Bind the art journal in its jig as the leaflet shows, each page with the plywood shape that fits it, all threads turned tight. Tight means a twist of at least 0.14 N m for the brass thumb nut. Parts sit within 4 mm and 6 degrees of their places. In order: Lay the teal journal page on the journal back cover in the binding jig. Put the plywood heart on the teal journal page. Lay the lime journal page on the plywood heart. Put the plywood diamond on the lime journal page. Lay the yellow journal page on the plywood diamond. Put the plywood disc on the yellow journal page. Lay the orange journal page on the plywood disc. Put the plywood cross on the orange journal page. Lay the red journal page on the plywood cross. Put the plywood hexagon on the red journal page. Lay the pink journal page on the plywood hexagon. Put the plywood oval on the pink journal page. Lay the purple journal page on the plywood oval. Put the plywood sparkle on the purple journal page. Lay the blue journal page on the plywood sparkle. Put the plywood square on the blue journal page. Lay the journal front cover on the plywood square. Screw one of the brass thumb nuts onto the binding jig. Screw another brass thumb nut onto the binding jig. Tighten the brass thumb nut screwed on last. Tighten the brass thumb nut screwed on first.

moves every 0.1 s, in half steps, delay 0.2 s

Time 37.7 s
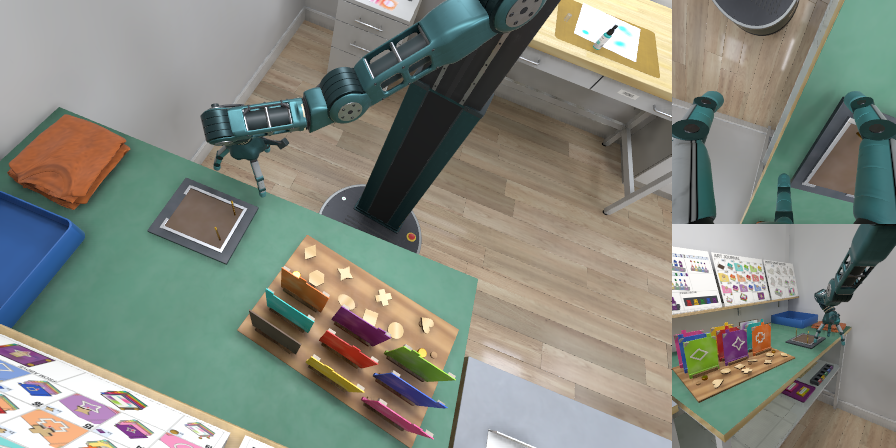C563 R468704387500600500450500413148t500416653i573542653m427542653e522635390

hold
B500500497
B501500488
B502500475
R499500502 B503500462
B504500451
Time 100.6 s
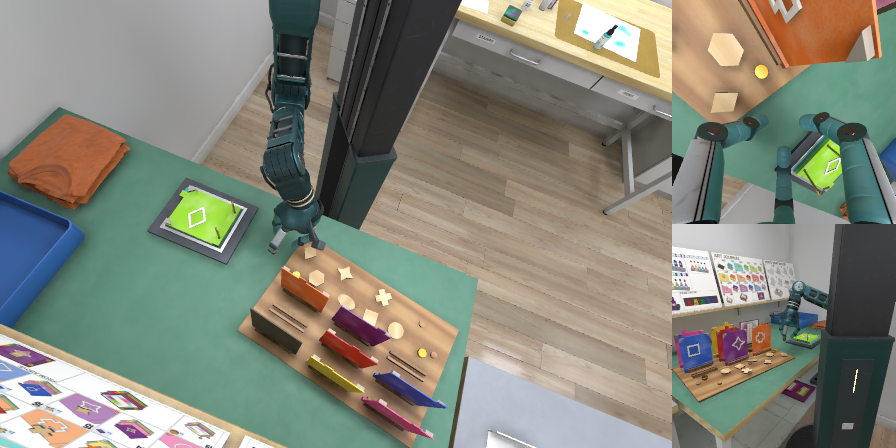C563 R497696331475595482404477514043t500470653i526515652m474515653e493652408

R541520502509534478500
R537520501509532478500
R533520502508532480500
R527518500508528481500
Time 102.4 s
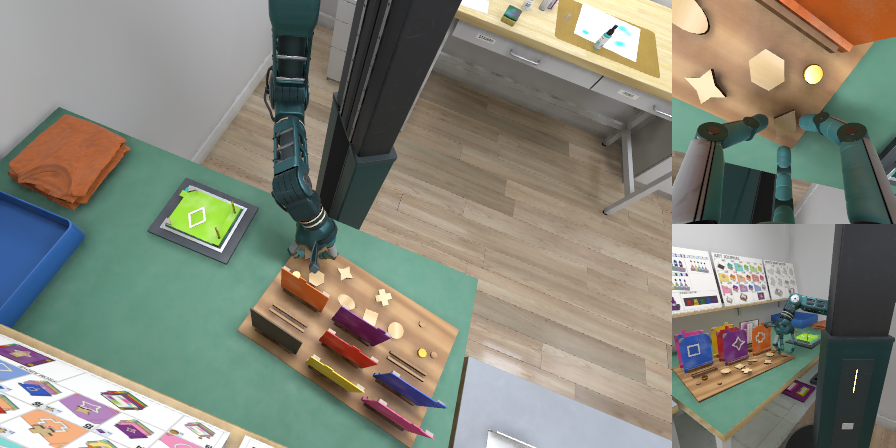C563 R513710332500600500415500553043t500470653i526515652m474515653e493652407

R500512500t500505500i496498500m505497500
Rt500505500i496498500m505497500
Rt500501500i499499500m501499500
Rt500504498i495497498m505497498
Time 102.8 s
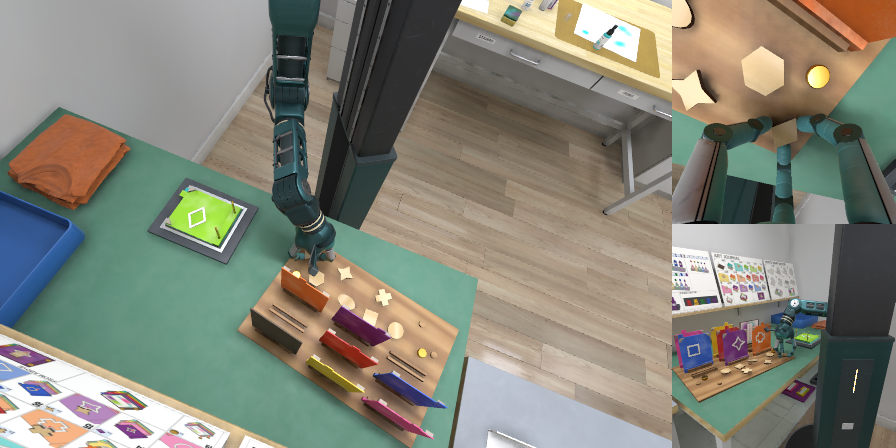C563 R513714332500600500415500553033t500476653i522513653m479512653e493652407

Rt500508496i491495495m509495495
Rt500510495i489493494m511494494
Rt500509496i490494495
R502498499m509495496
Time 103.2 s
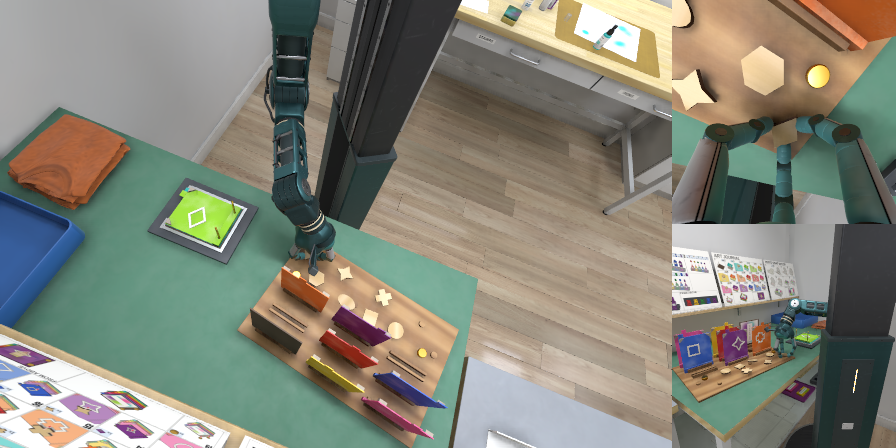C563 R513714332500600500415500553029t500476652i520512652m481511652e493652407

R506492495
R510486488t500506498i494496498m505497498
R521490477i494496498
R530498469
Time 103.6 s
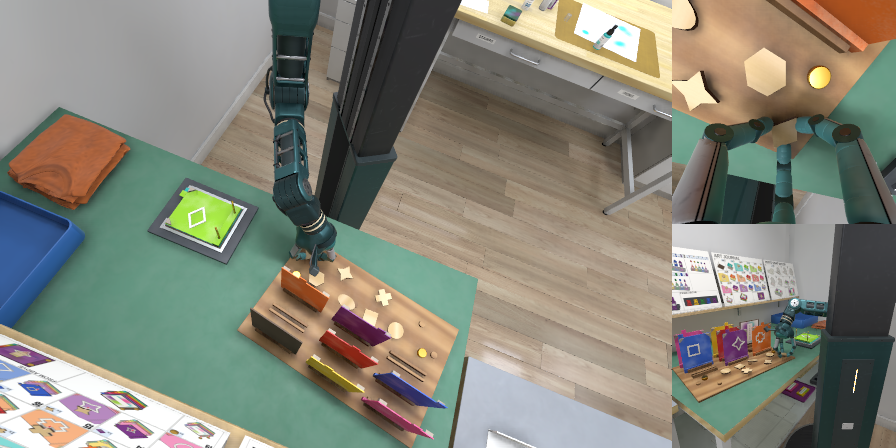C563 R514713332500600500415500553029t500476652i521512652m482511652e493653406

R525508474i493495497
R512514487t500505499i495496498m504498499
R503510497t500502499i498499499m501499499
Rt500499500i501500500m499500500
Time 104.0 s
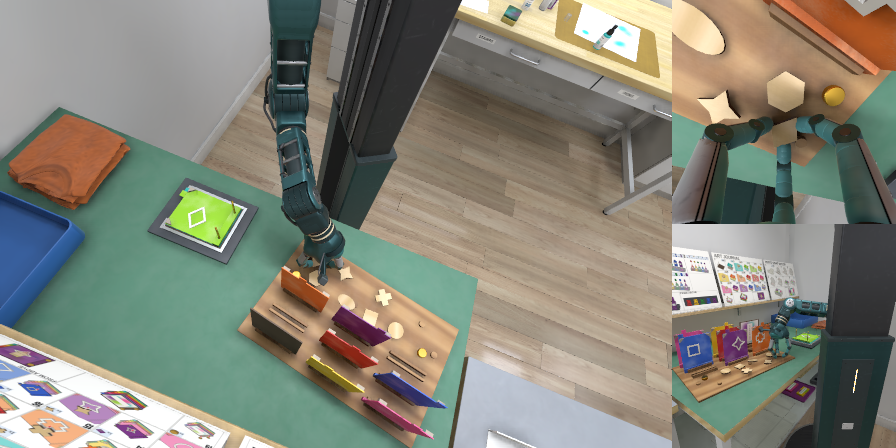C563 R518714327500600500415500553030t500476652i521512652m481511652e493653401

Rt500498500i501501500
Rt500498500i502501500m499501500
Rt500498500i502501500m498501500
Rt500496500i504502500m496502500
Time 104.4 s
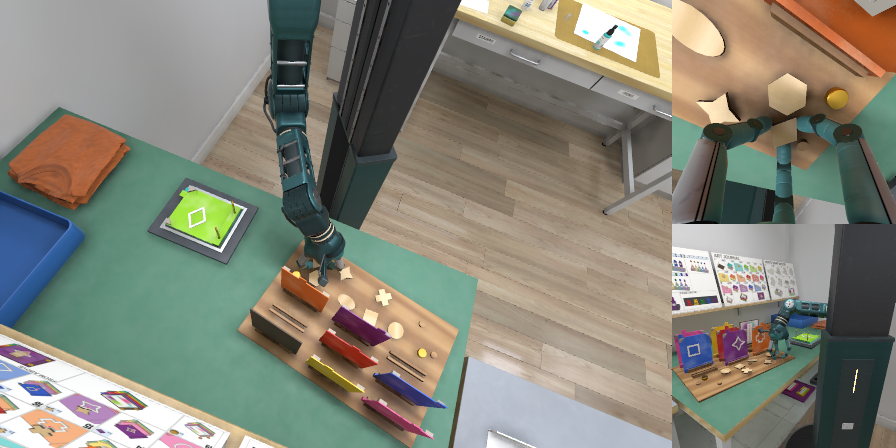C563 R518714327500600500415500553033t500474652i522513652m480512652e493653401

Rt500495500i504502500
Ri504502500
Rt500497500i502501500
Rt500500499i500500501
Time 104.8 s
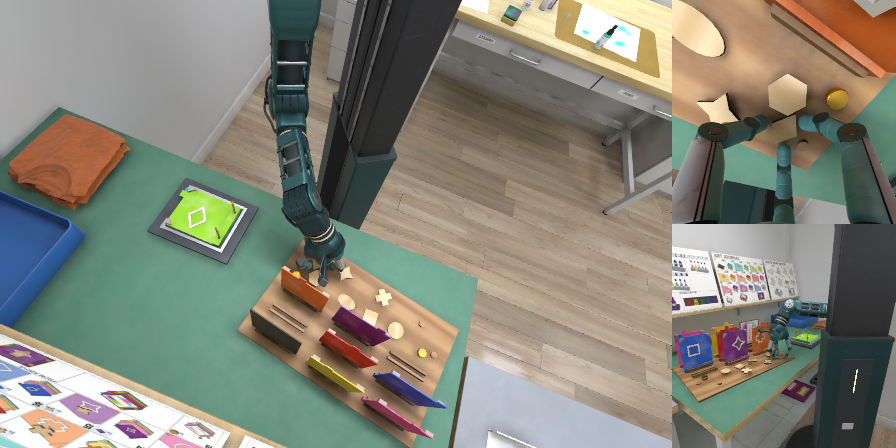C563 R518714327500600500415500553042t500470652i526515652m477514652e493653401

Rt500501500i499500500
hold
hold
Rt500501500
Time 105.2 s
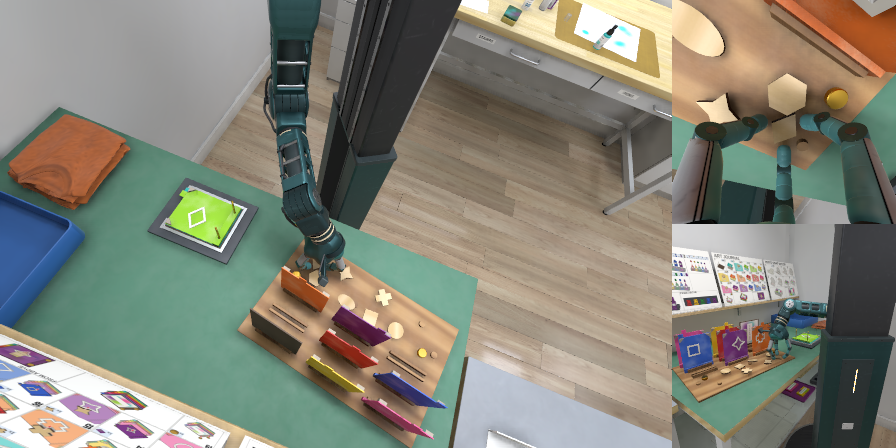C563 R518714327500600500415500553042t500470652i526515652m476514652e493653401

hold
hold
hold
hold
hold
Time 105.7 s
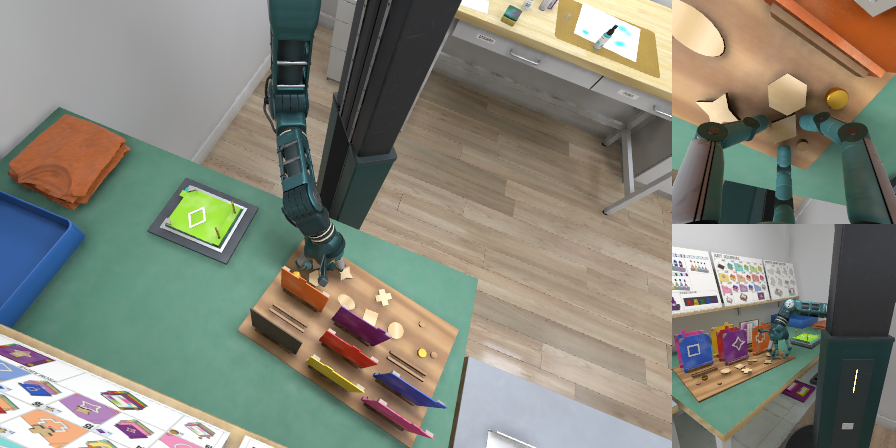C563 R518714327500600500415500553041t500470652i526515652m476514652e493653401

hold
R501502498t500503500i497498500m503499500
R501502496500502500500t500504500i496498500m503498500
Rt500504500m503498500
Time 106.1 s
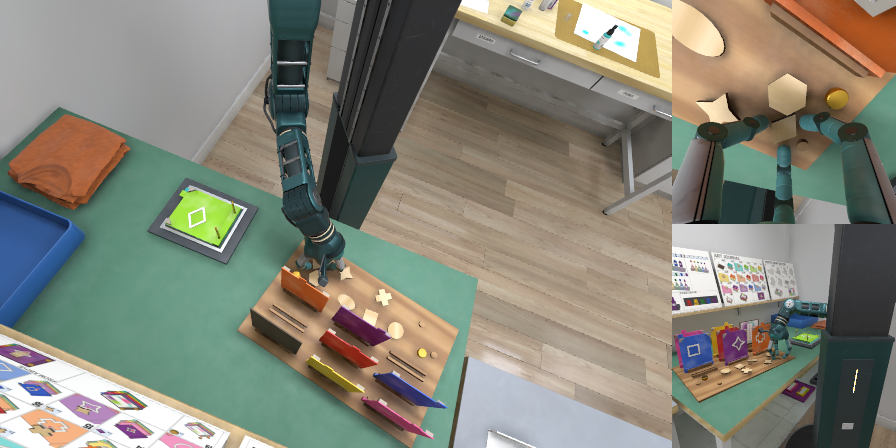C563 R518714327500600500415500553041t500471652i526515652m476514652e493653401

Rt500504500i496498500m503498500
Rt500504500m503498500
Rt500504500i496498500m503498500
R500502500t500504500i496498500m504498500
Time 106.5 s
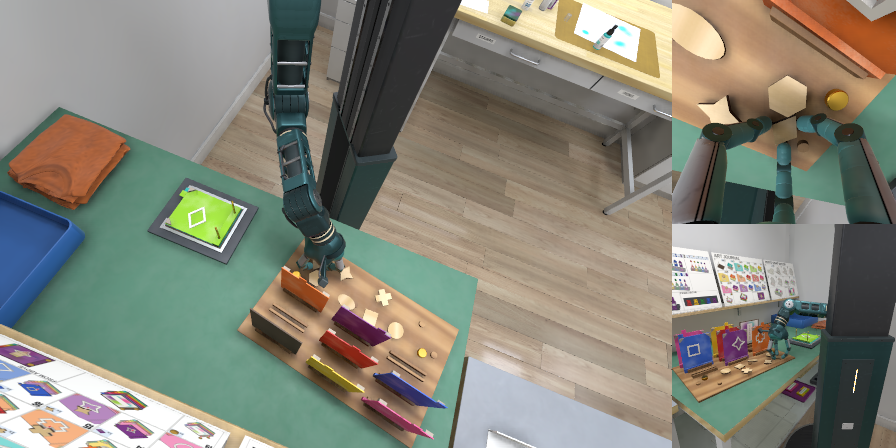C563 R519714326500600500415500553032t500476652i522513652m480511652e493653401

Rt500502499i498499499m502499499
Rt500505498i494496497m506496497
hold
Rt500505498i494496498m506496498
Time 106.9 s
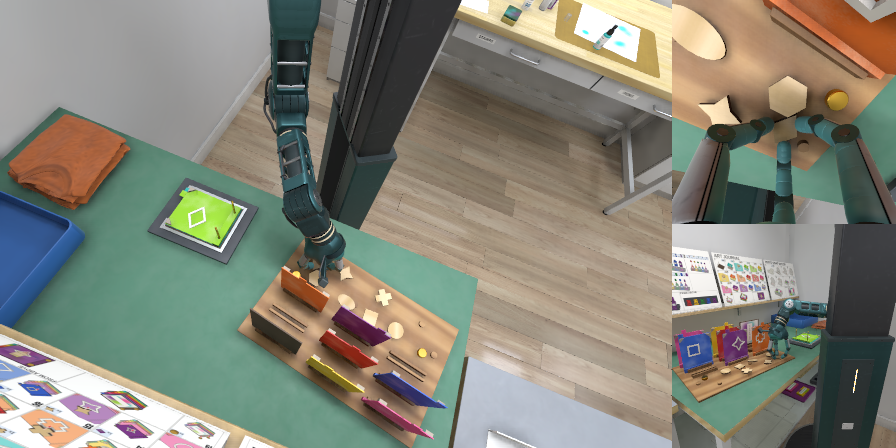C563 R519714326500600500415500553028t500477652i520512652m482511652e493653401

Rt500505498
Rm505497498
Ri494497497
Rt500503499i493496497m506496497
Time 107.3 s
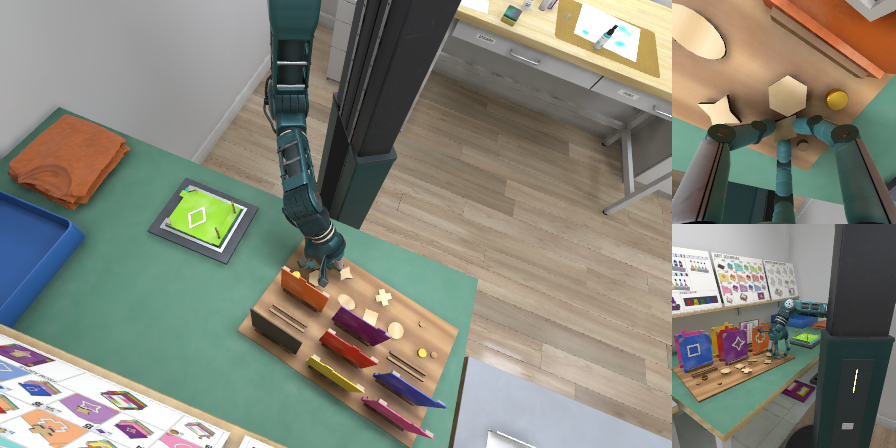C563 R519714326500600500415500553022t500482650i518511652m484509651e493653401

Rt500503499i492495496m507496496
R500498500t500504499i491495496m508495496
R500490500
R501484498
R500484500
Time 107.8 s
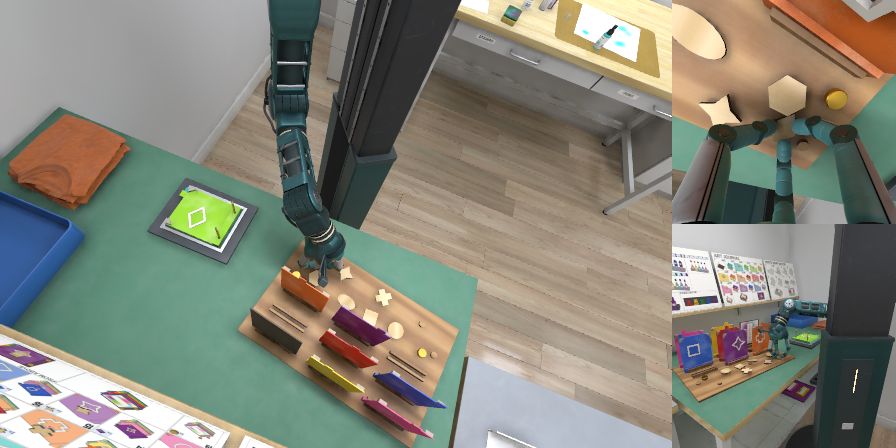C563 R519713326500600500415500553020t500480652i516509651m486508651e493653401

R500490500
hold
hold
R500486500499498502500
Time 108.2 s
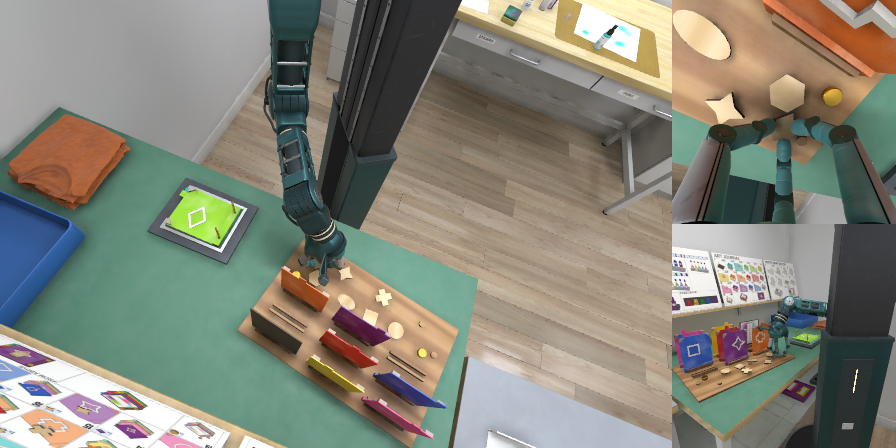C563 R519711326500600500415500553020t500480652i516509651m486508650e493653401

R498472501499492504500
R493472504498482508500
R486482506496472513500
R483486507495466517500
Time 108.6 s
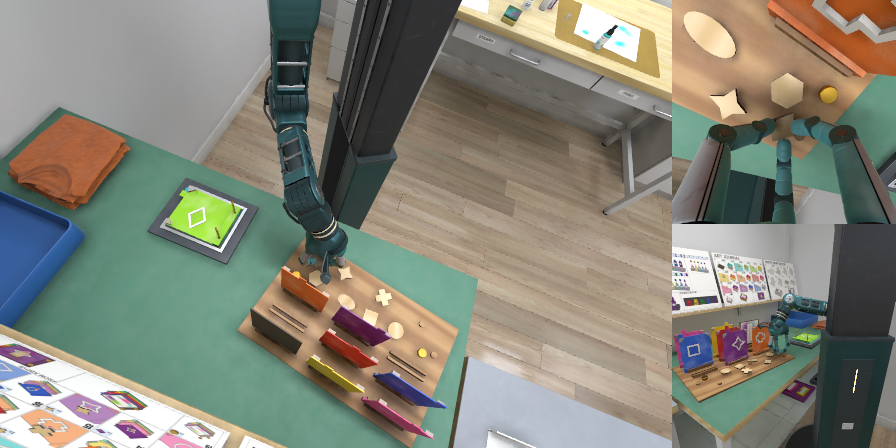C563 R518707327497600499412498548020t500480652i516509651m486508650e493653401

R481486507497464518500
R481488509497464518500
R479488508495464517500
R476490510495464515500
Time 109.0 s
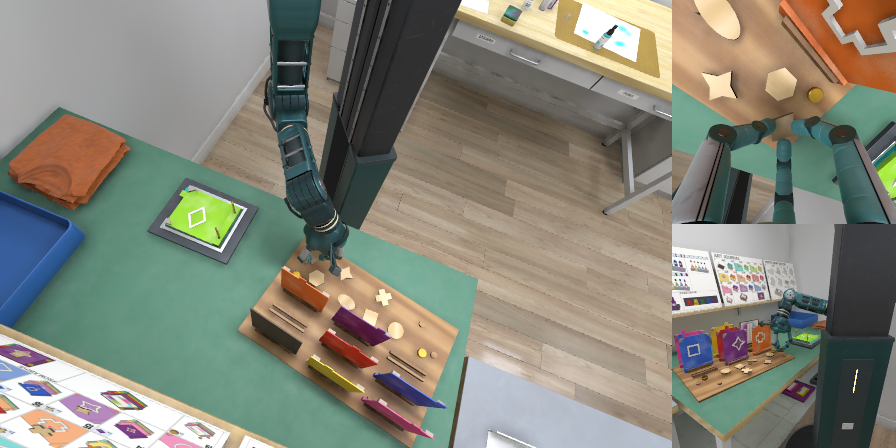C563 R514704328486599493404488525020t500480652i516509651m486508650e493653401

R474490511497464516500
R471490512497464518500
R469490512497464518500
R469492512497464518500
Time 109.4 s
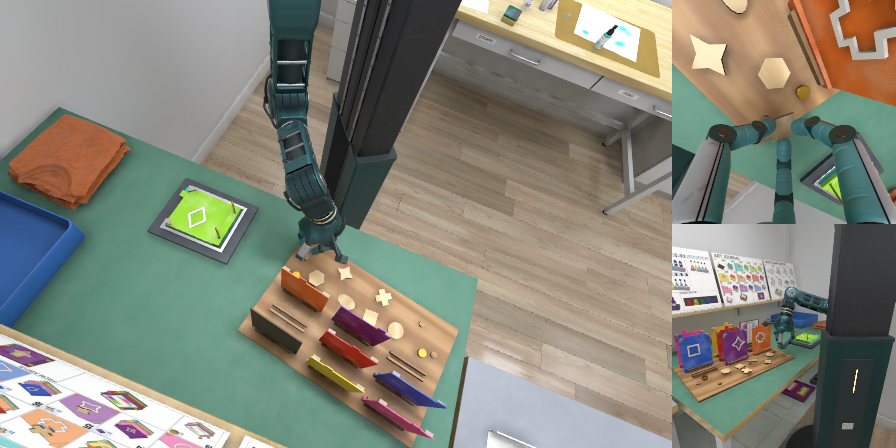C563 R508702330477596485403477500020t500480652i516509651m486508650e492653402

R467492511495464517500
R467492511497464518500
R467492511497464518500
R467494511497464516500
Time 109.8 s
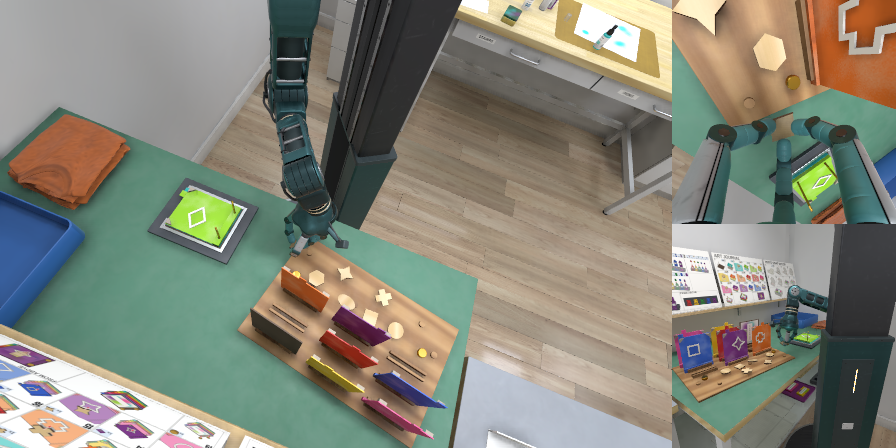C563 R501700332471592475410465476020t500480652i516509651m486508650e492653406

R467494513497464516500
R467492511497466518500
R467492511497466518500
R466492510499464518500
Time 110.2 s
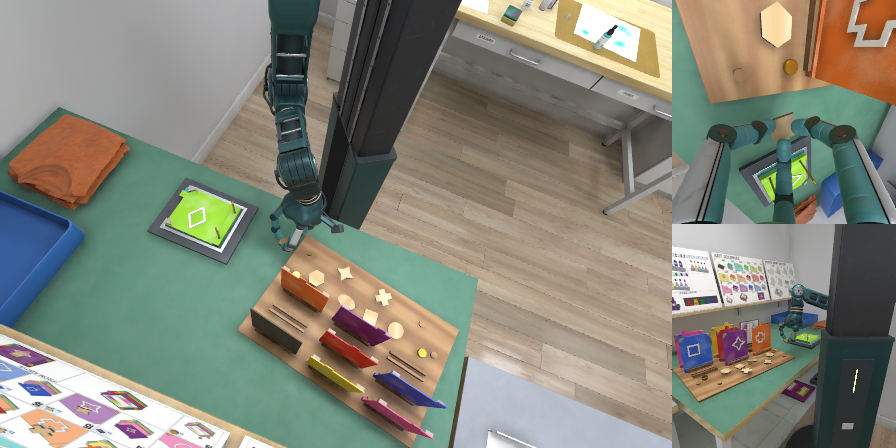C563 R495698334468588465423454455020t500480652i516509651m486508650e492652411

R466492510499464518500
R467492511499464518500
R467492511499464518500
R467492511499464516500
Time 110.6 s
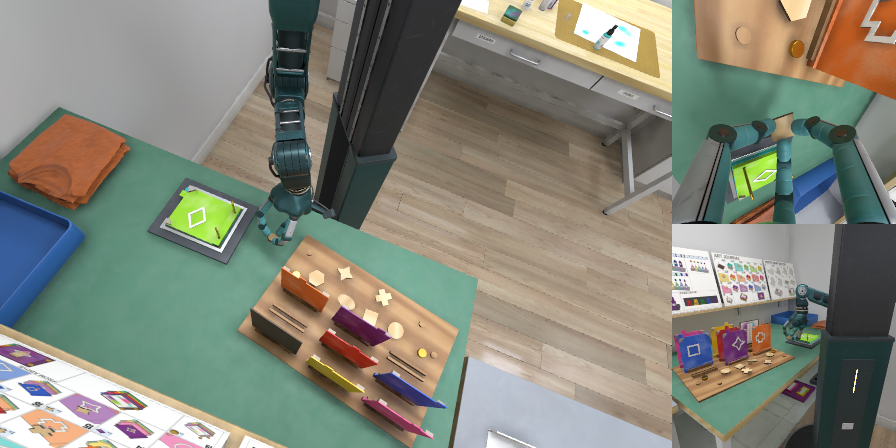C563 R488696336467583455444445438020t500480652i516509651m486508650e493651416

R466490510501464517500
R466488509501464517500
R466488509503464518500
R466486509503464518500
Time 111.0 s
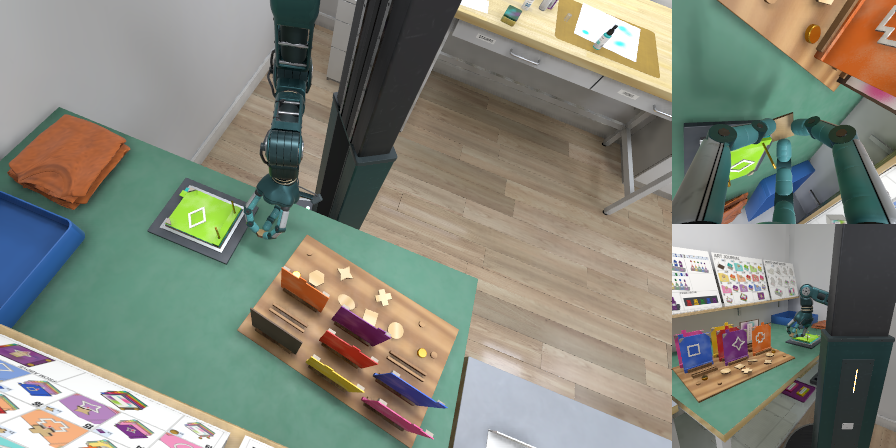C563 R481694338471580447468440427020t500480652i516509651m486508650e495649420

R466486509505464518500
R466486509507464517500
R464484508510466516500
R462484507510466516500
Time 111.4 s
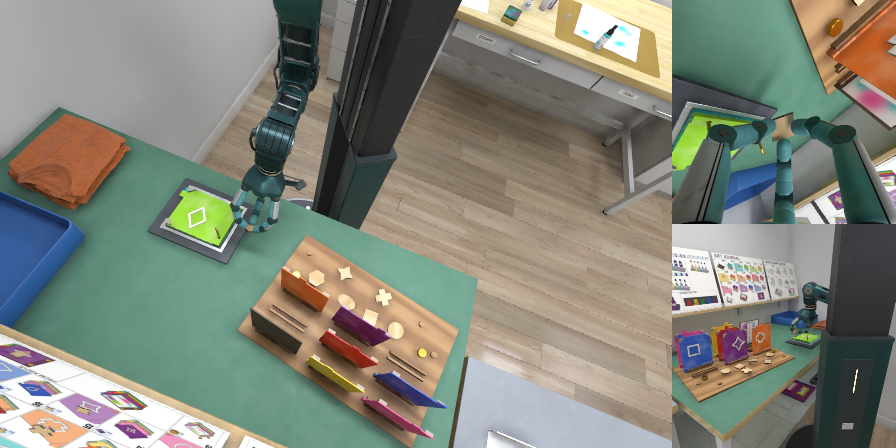C563 R474691340476579443496440420020t500480652i516509651m486508650e499649422

R460484507512464514500
R460486507515464513500
R460486509516466511500
R457490510517466512500
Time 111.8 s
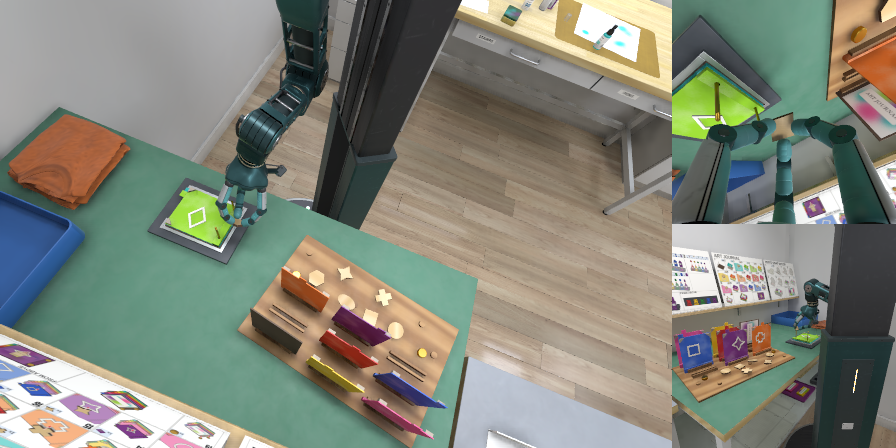C563 R466688342483581445522448417020t500480652i516509651m486508650e503649418

R457492510517466512500
R457498510520466510500
R457500510522466509500
R457506510523468507500
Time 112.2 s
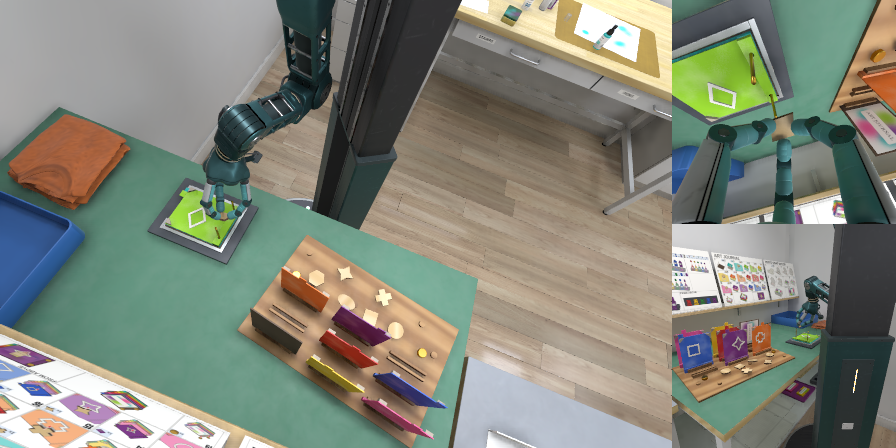C563 R457687344490587452546461420020t500480652i516509651m486508650e504651411

R459510511523468507500
R463516512523468507500
R466520510523468507500
R468524509523468507500
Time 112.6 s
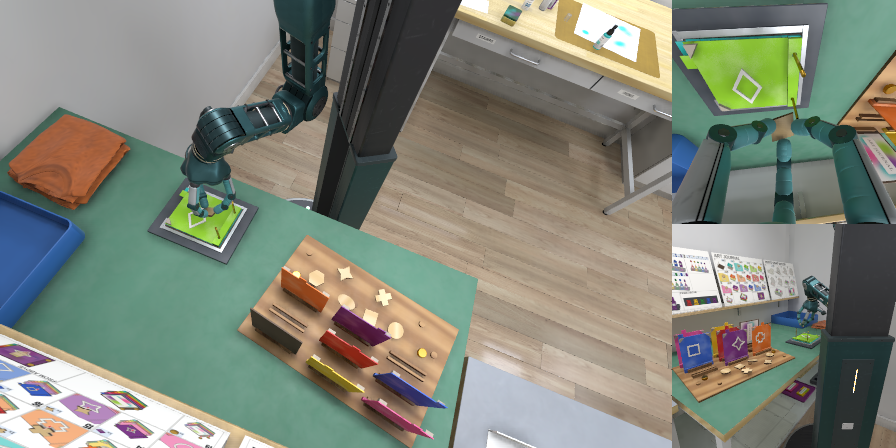C563 R449689347495593465565476428020t500480652i516509651m486508650e501653404

R472528508523468507500
R477534508524468505500
R479538506524470505500
R483542507523470507500
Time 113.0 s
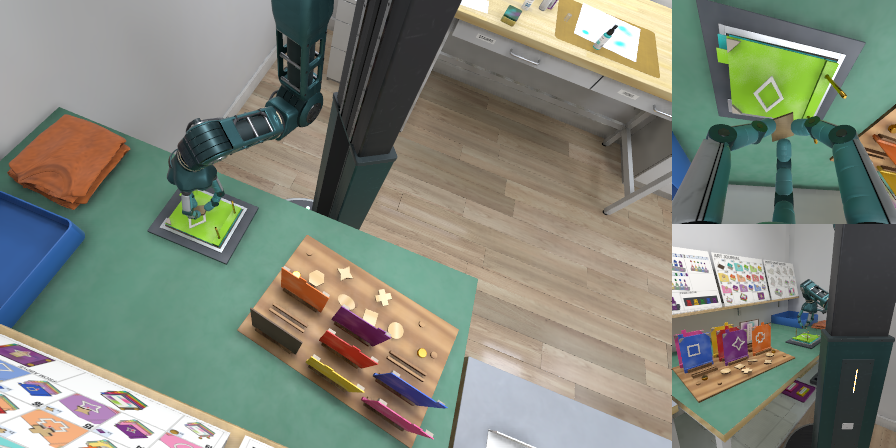C563 R443695349498598480581490442020t500480652i516509651m486508650e499653400

R488542507523468507500
R492538506519472506500
R494530505515478505500
R497520503510486503500
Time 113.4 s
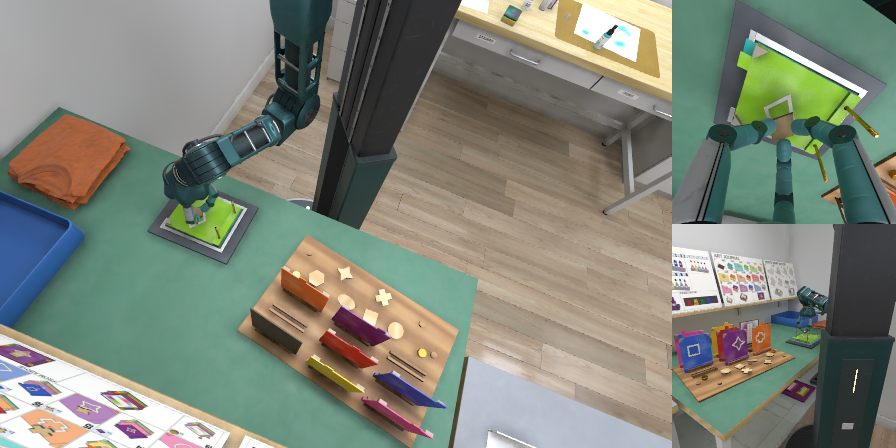C563 R440704351497600496592501460020t500480652i516509651m486508650e497653399

R498510499
R500504500502498501500
R500500500
hold
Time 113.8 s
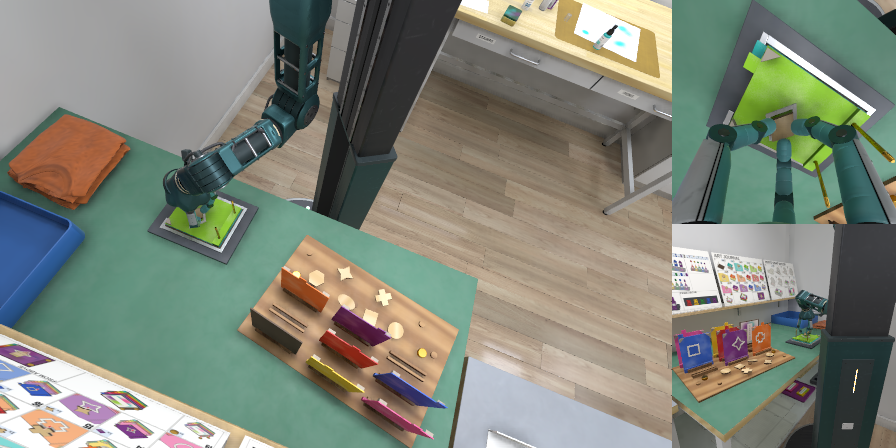C563 R440706351496600500594504467020t500480652i516509651m486508650e497653399

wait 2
R500504500499500502500
R500508500
R500508500501500502500
R499506498
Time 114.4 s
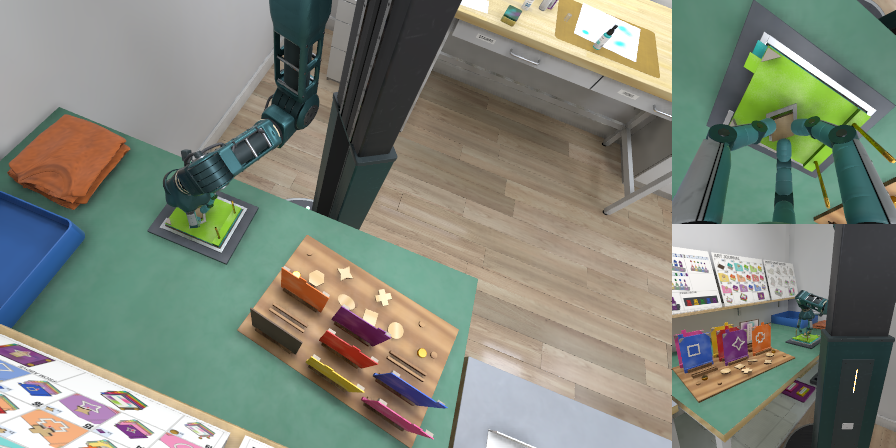C563 R440707351495600501594505467020t500480652i516509651m486508650e497653399

R499506498
R500506500
hold
Ri494496497
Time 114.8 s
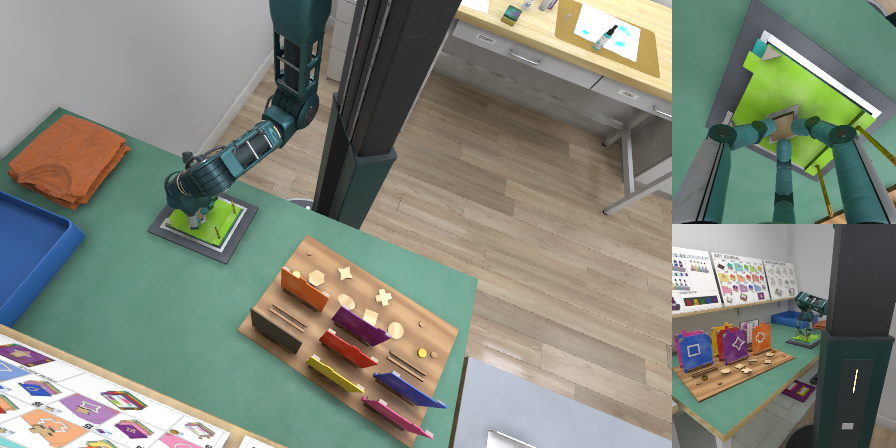C563 R439708351495600501594506467020t500480652i516509651m486508650e497653399

R500502500t500502498i498499498m502499498
Rt500495500i505503501m494504501
R500500500t500490501i510506502m488507502
Rt500490501i511506502m488507502
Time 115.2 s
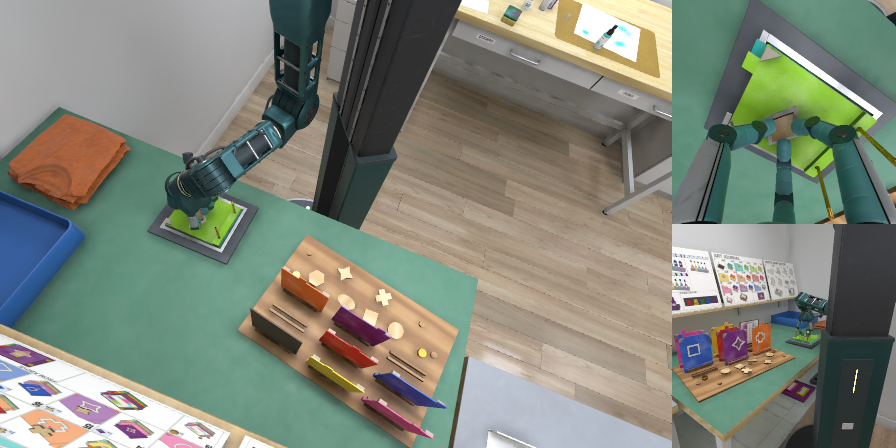C563 R440709351495600501594505467020t500480651i516509650m486508650e497653399

hold
hold
hold
hold
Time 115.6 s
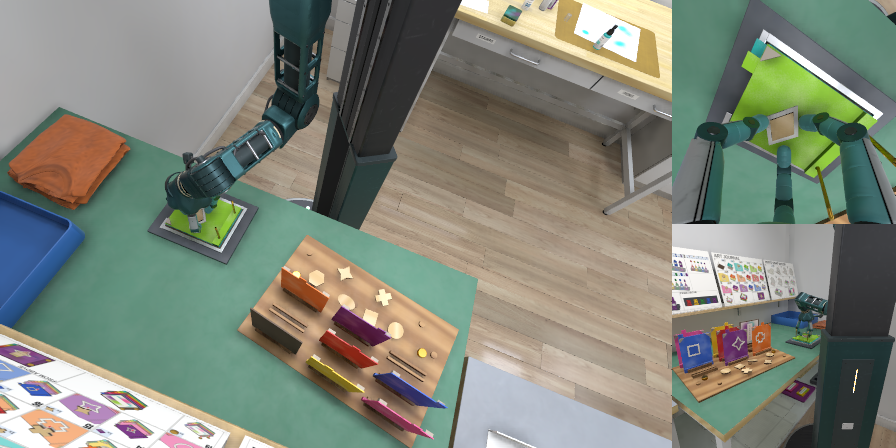C563 R439709351495600501594506467044t500470652i526515652m474515652e497653399

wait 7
R501480498t500504500i496498500m503498500
R504458495498496499500
R509440484495486496500t500504500m503498500
R516432474493478496500t500504500i496498500m503498500
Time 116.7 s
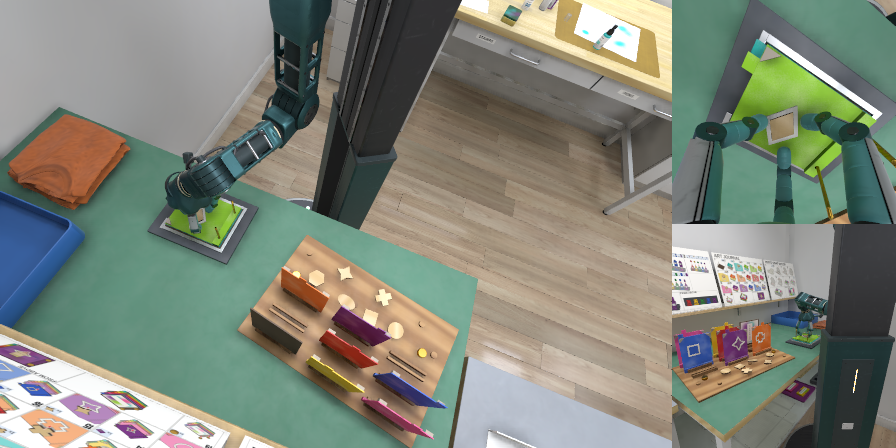C563 R440706351495600501594505467042t500471652i525515652m475515652e497653399

R528426454489470495500t500504500i496498500m503498500
R541430439487466494500i496498500m503498500
R553442428487464494500
R563454423487464494500t500504499i494497498m506497498
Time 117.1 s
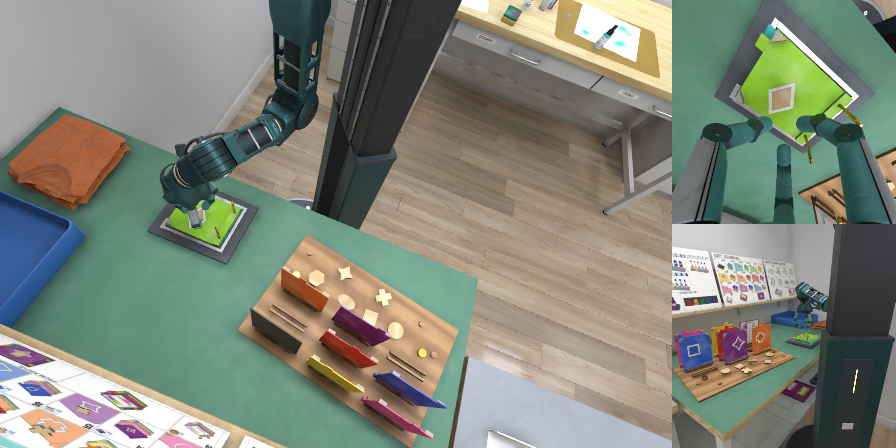C563 R444692344498600494599501483032t500476652i521512652m478512652e496653397

R570462419485464493500t500499500i499500500m500500501
R572468419485466493500t500503499i496498499m503498499
R574470420485466493500t500499501i502501501m499501501
R576470421485466493500
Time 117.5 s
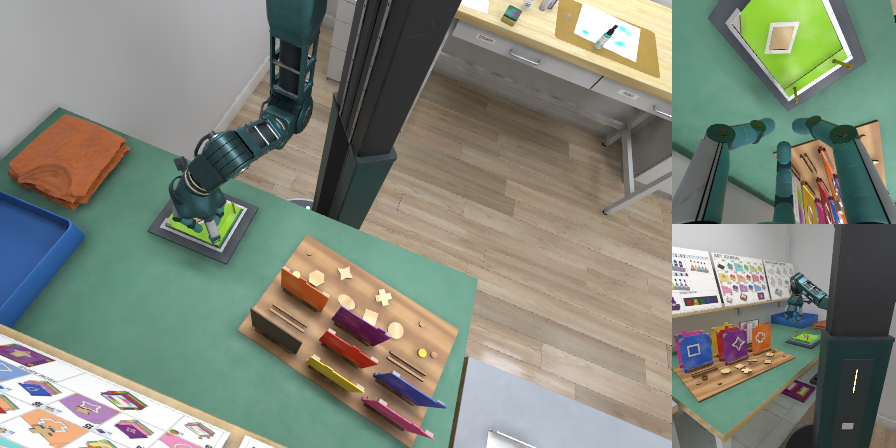C563 R458682327504599485600498509026t500478652i517510651m481511652e493653393

R574470420485468493500
R575472418485468493500
R577474419488468492500
R576474421488468492500
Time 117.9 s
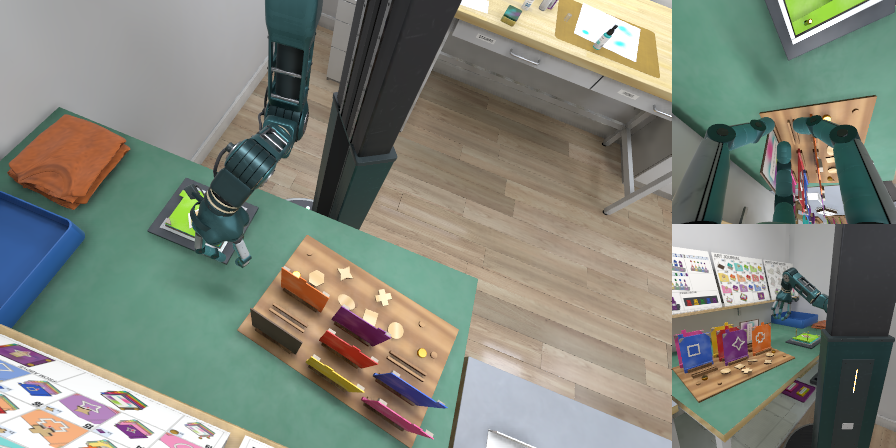C563 R473676311512597477594496533027t500478653i519511652m481511652e492653384

R576476421489470495500
R576478421489470495500
R577480419489470495500
R575484416489472495500
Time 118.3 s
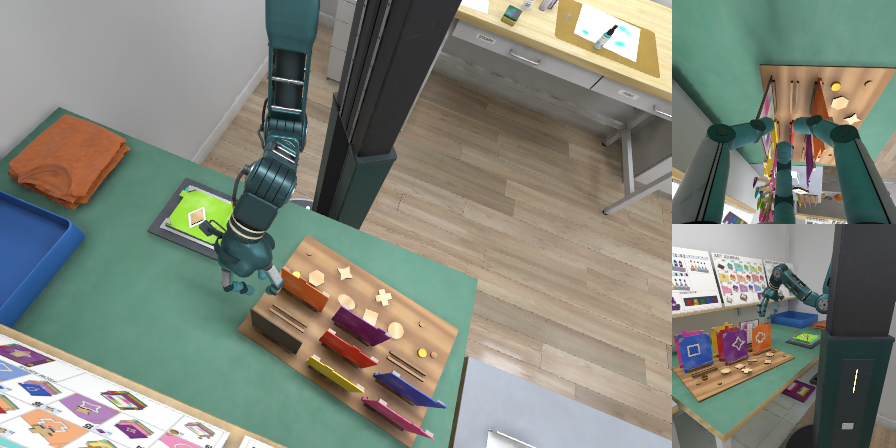C563 R489671294521594474585496553028t500478653i519511652m481511652e494651373

R576486414489472495500
R575490416489472495500
R575500418491470495500
R571508425492468493500
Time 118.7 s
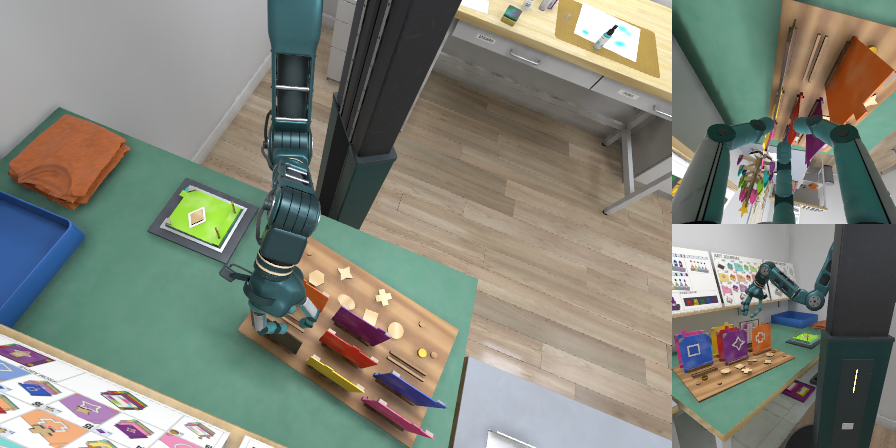C563 R506668276530591473572498570028t500478653i519511652m481511652e497646360

R557514444493472494500
R536516465493480496500
R518514482494488498500
R509508492
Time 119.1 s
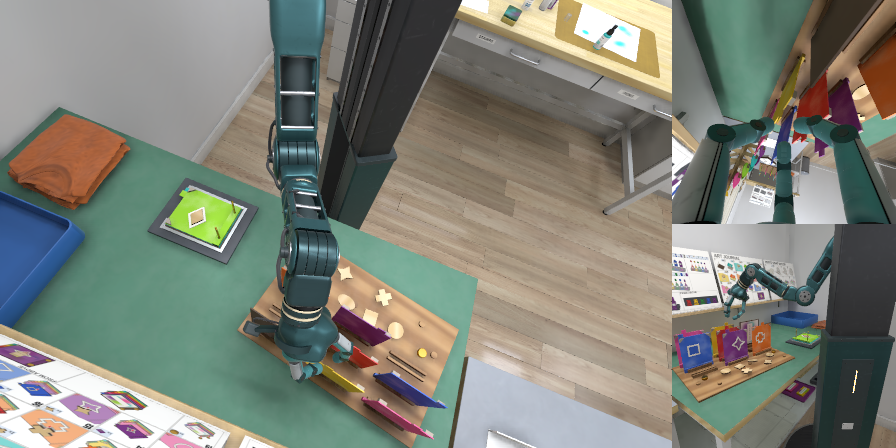C563 R519669262538589476555499583028t500478653i519511652m481511652e499642352

hold
hold
hold
hold
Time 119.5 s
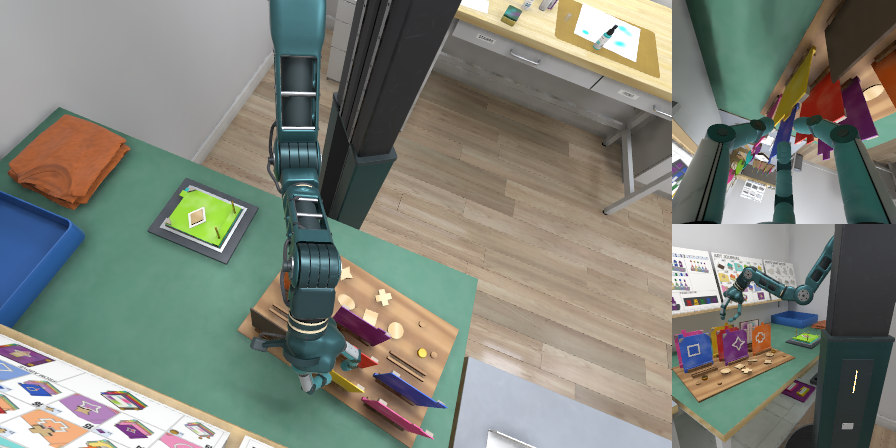C563 R521671261540588475552500585028t500478653i519511652m481511652e499642352

hold
R499514502
R501530502
R501542502
R499544502t500503500i498499500m502499500
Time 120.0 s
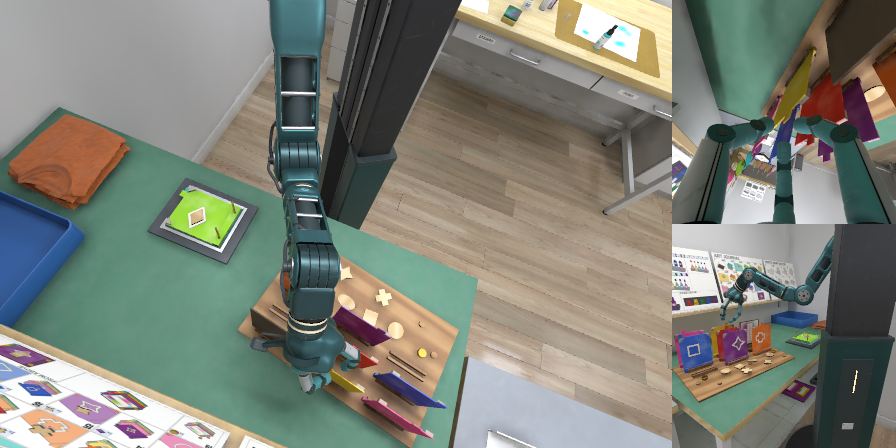C563 R521674261540588475553500585028t500478653i519511652m481511652e499642352

R498542499t500505500i496498500m504498500
R497532497t500505500
R499518498t500505500i496498500m504498500
Rt500505500i496498500m504498500
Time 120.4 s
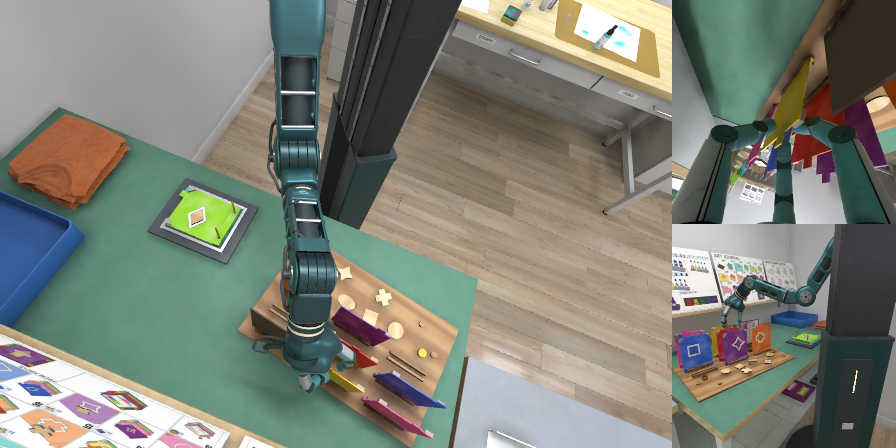C563 R521682261540588476552500585020t500482653i516509652m484509652e499643354

Rt500505500i496498500m504498500
Rt500505500i496498500m504498500
Rt500505500i496498500m504498500
Rt500505500i496498500m504497500
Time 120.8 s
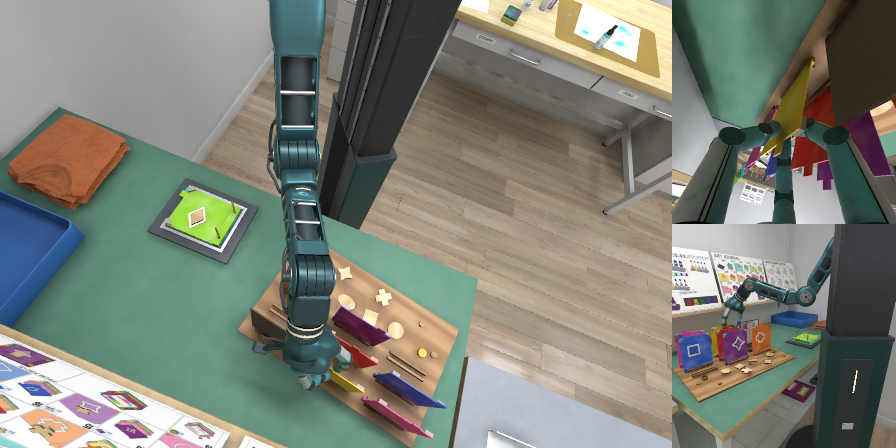C563 R521683261540588475553500585010t500488653i512507652m488507652e499643354

Rt500500499i498499500m505497500
Rt500500499i500500499m505497499
Rm506496499
Rt500513494i487492492m513493491
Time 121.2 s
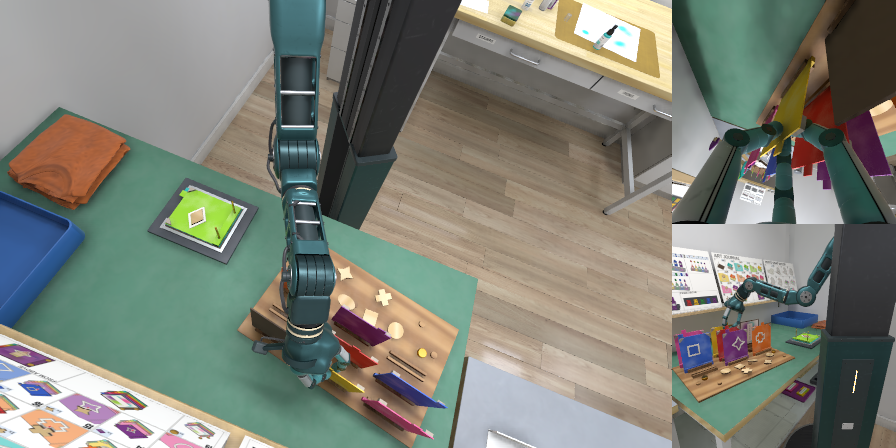C563 R521683261540588475553500585005t500489653i510506653m491505653e499643354

Rt500523487i475486483m523486481
R500498500t500529481i470482475m530482472
R500490500i472484477m529483473
R500482500i473484477
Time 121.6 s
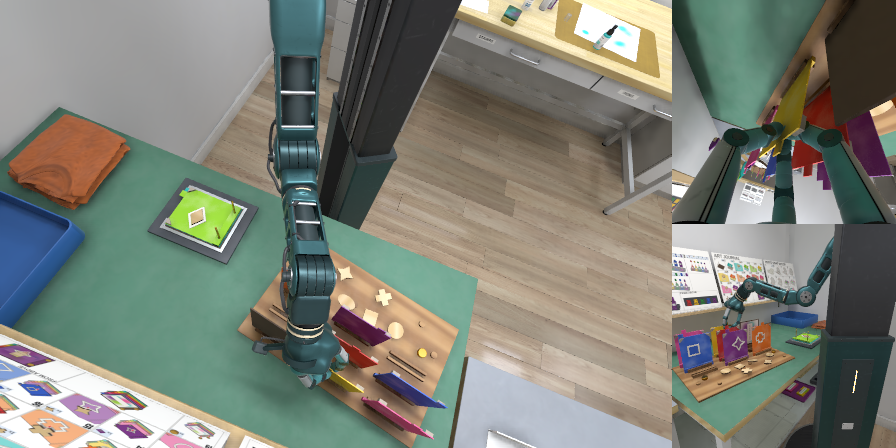C563 R521683261540588475553500585000t500491652i506503650m494503652e499644354

R500476500
R500478500i472484475m528483474
R500486500
hold
